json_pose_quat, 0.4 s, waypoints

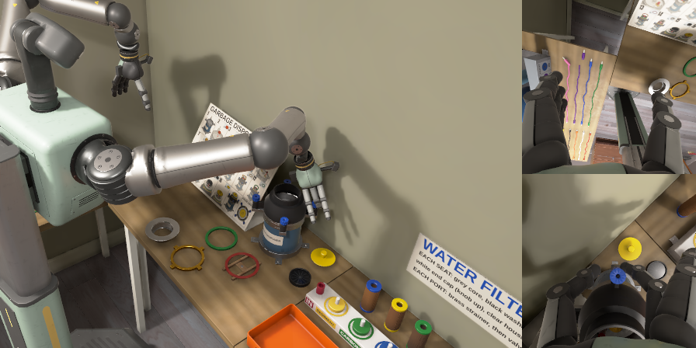R 653 -447 199, 27 -30 -92, -76 -65 -1, 29, tips 0 -22 144, 23 102 130, 0 25 147, -23 101 130. L 477 236 348, 0 0 -100, 0 -100 0, 126, tips 0 76 145, 23 -74 147, 0 -74 147, -23 -74 147. Base. Camera -436 -1033 1201, 64 48 -60, 64 -76 7
{"right": {"position": [0.653, -0.447, 0.199], "rotation": [0.080, 0.888, -0.411, 0.188], "gripper": 0.029, "thumb": [0.000, -0.022, 0.144], "index": [0.023, 0.102, 0.130], "middle": [0.000, 0.025, 0.147], "ring": [-0.023, 0.101, 0.130]}, "left": {"position": [0.477, 0.236, 0.348], "rotation": [0.002, 1.000, 0.000, -0.002], "gripper": 0.126, "thumb": [0.000, 0.076, 0.145], "index": [0.023, -0.074, 0.147], "middle": [0.000, -0.074, 0.147], "ring": [-0.023, -0.074, 0.147]}, "base": [0.000, 0.000, 0.000]}

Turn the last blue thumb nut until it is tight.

{"right": {"position": [0.647, -0.442, 0.199], "rotation": [0.080, 0.888, -0.413, 0.188], "gripper": 0.018, "thumb": [0.000, -0.024, 0.145], "index": [0.023, 0.103, 0.128], "middle": [0.000, 0.021, 0.146], "ring": [-0.023, 0.103, 0.129]}, "left": {"rotation": [-0.001, 1.000, 0.000, 0.000]}, "base": [0.000, 0.000, 0.001]}
